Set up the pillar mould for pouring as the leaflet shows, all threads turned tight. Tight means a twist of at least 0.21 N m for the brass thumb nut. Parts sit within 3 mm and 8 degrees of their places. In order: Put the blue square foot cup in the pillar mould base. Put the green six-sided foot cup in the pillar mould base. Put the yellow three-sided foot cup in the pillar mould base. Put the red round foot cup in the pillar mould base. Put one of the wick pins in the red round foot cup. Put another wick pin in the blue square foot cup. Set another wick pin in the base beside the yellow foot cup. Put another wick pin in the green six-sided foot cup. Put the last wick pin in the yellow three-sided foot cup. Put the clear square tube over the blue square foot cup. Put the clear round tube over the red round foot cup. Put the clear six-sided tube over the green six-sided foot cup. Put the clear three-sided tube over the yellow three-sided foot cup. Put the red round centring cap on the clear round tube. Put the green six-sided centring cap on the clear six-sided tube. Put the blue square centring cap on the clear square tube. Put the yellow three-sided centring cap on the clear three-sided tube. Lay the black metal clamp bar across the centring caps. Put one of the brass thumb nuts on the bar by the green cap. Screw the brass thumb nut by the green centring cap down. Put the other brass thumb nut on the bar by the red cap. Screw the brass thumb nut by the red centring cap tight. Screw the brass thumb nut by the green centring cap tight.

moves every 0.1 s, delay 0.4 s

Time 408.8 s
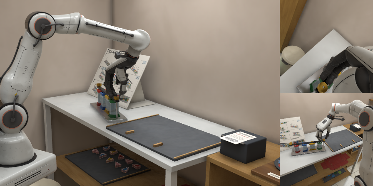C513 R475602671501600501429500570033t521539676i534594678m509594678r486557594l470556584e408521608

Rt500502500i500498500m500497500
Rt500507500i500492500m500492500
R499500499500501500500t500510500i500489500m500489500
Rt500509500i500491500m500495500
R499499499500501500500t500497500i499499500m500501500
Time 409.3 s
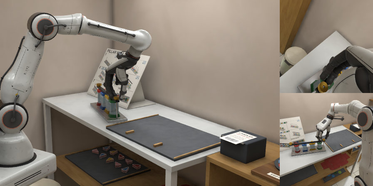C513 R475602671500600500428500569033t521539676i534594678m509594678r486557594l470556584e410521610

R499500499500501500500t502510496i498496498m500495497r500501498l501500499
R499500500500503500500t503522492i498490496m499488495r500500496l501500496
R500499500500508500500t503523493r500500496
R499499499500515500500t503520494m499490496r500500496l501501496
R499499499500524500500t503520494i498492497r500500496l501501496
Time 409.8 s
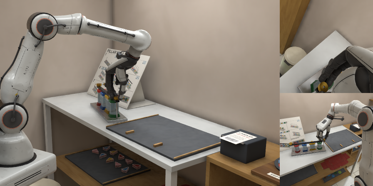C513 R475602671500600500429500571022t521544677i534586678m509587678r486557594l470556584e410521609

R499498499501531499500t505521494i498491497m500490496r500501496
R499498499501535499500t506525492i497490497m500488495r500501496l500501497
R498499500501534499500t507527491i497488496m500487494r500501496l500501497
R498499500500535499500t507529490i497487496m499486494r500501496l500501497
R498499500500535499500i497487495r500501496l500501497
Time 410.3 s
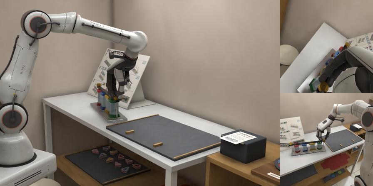C513 R475602671499600499452500588017t519546675i534584677m508585677r486557587l470557578e405519606

R498499500501535498500
R499499500501534498500t509529490m500486494r499502498l500501498
R499499500500531498500
R499499500499528499500
R499499500500526499500r500502499
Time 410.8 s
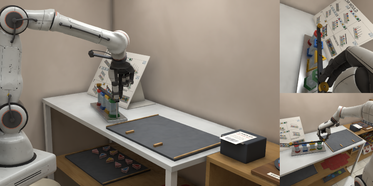C513 R474602671498600499514501599016t517547675i534584677m508585677r486558581l469559574e386515598

R499499500500524499500
R499499500500522499500
R499499500499521499500
R499499500499522499500t510528490i497486495
R499499500499522499500
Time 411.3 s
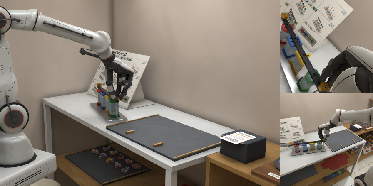C513 R474602671499600500563501577016t518548675i534585677m508586677r486561580l469560572e373515591

R499499500499522499500
R499500500499524500500
R499500500499526500500t511528490m500485493
R500499500499525500500
R500499500499522499500
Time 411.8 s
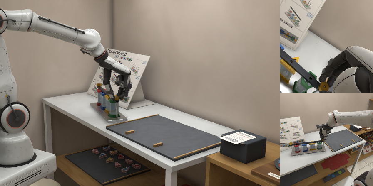C513 R474602671499600500589500546016t518548675i534585677m508586678r486561579l469560572e370515588

R500499500499515499500
R500499500499508500500
hold
Rt512528490
hold
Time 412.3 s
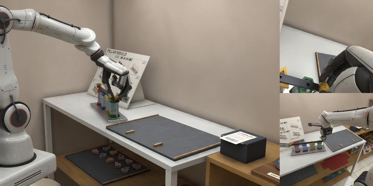C513 R474602671500600500600500508016t518548675i534585677m508586678r486561579l469560572e374515589

R500499499500505500500
R500499500500513500500
R500499500500519500500
R500498500500520500500
R500499500500515500500
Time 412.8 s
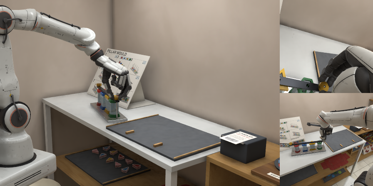C513 R474602671500600500600500501017t519548676i534585677m508586678r486561579l469560572e375515591

Rt512528490i496485495
hold
R500498500500501500500
hold
hold
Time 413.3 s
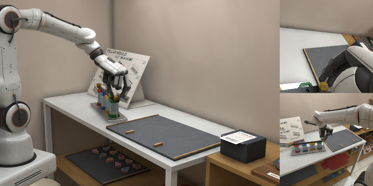C513 R474602671501600500597499474017t519547676i534585677m508586677r486561579l469560572e379514595

R500499500500509501500
R500499500500517501500
R500499501499520500500
R500499500499518500500
R499499499500512500500
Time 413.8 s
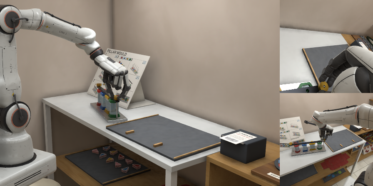C513 R474602671501600500596500471017t520547676i534586678m508585677r486561579l469560572e379514596

Rt504527490m500484493
hold
hold
R499499498499509501500t504527490m499483492
R499499499500517501500
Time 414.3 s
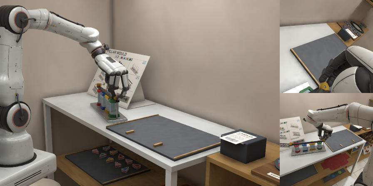C513 R475602672501600501584500446016t525548676i534584678m508587678r486561579l469560572e385515603

R499499499500521500500
R499499498500519500500
R498500498499512501500t501525490i498488495
R498499498
Rt498524491i498491496m500481491
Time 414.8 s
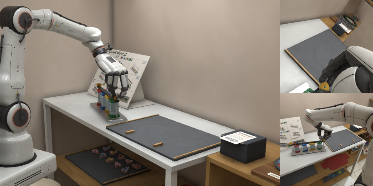C513 R475602672501600501575500434016t523548676i534584678m508588678r486561579l469560572e387516607

hold
R498499498500502500500
R497499497500509500500
R496499496500516500500t497524491
R496499497500519501500
R498499498500518501500t498525491i499493497
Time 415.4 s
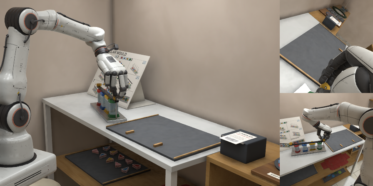C513 R475602672500600500565500424014t526550675i533581677m509588678r486561579l469560572e390517612

R499500499500511500500
hold
Ri499495498m498478490
hold
Rt501519493i499497499m499483493
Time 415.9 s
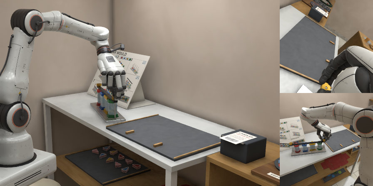C513 R474602672500600500543500410014t523549675i533580676m510589678r486561579l469560572e395519617

R495499497500501501500t500506498i500499500m500494498
R493499496t500499500i500501500m501500500
R494497497500499500500t500499500i500501500m500501500
R496495498500496500500t500499500i500501500m500502500
R497494498500486501500t499499499i499501499m500502499
R498493498500474501500t499494500i499505499m500505499r500499502l500499502
R499494498500461500500i500509501m499503500
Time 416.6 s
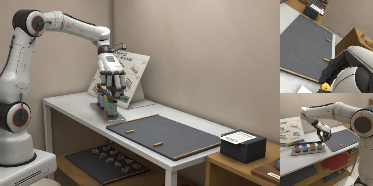C513 R473602671500600500540500408017t522547676i533580676m510590679r486561579l469560572e395519618

R499497499501452500500t500495501i501509502m499501500r500497508l501497507
R499501499501449500500t500497501i501506502r500498505l501498504
R499503498501451499500r500496506l501498508
R499505499501457499500r500497505
R499505499501467499500i500501500l501499506
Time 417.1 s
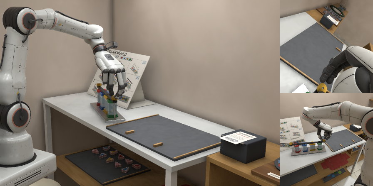C513 R473599671500600500570500428028t521542676i533587676m510595678r486560581l468559573e388516608

R500503499501479498500r500500503
Rr500501502
hold
R500500500501500500500r500501502
R500500500
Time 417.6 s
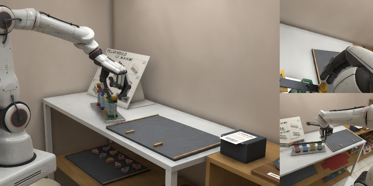C513 R472602670499600498600501502034t521539676i534593678m509595678r486555590l469556583e374515590

hold
hold
hold
R499500499500501500500t500504500i500496500m500495500
R498500499500502500500t500510500i500491500m500489500
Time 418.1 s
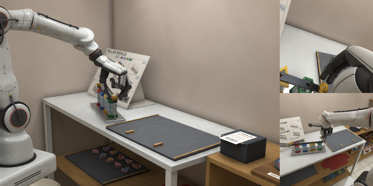C513 R473602670500600500600500510034t521539676i534594678m509595678r486556593l470555585e372515588

Rt500511500i500489500m500488500
R499500500500501500500t501507498i499497499m500497498r500501499l500500499
R500500500t502516495i498495498m499493496r500501496l501500496
R500500500500502500500t503526490i498491496m499488493r500500496
R500499499500508500500t502520494i499492498m499490496r500500496l501501496
R501499500500516500500t502522493i499491497m499489495r500500496l501501496
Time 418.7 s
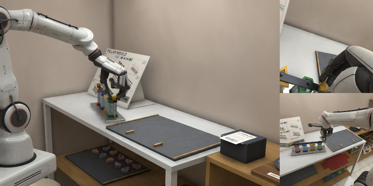C513 R472602670500600500600500508020t521545677i534586678m509587679r486557594l470555585e372515588

R501499500500526500500t502524491i498489496m499487494r500500496
R501499500500532500500t504527490i498488496m500486494r499501496l500501497
R501499499499530500500t506527490r499501496l500501497
R500499499499523501500t509527490i497490496r500501496l500501497
R500499499499513501500r500501496l500501497
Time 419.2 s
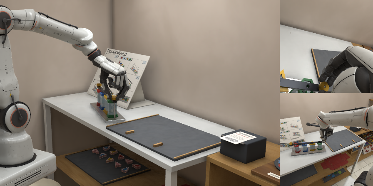C513 R472602670500600500600500490018t520548676i534586677m508587677r486557587l470556579e374515590

hold
Rt513527490m498485493r499502498l500501498
R500499499500501500500
hold
Rt514527490i498489496m500486494r500502499l500501499
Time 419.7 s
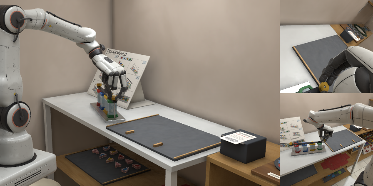C513 R472602671501600500588500452017t515548675i534585677m510588678r486558581l469558574e382515600

R500499499500502500500
R500499499500508500500
R500499499500515500500
R501499500500517501500t514527491i496488496
R501499500500516501500
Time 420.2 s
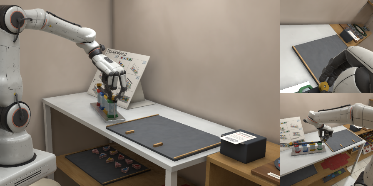C513 R472602671501600500587499451016t516549675i534585677m508587677r486560580l469559572e382515600

R500499500500510500500t515527490
R500499500
hold
hold
R500499499500510501500
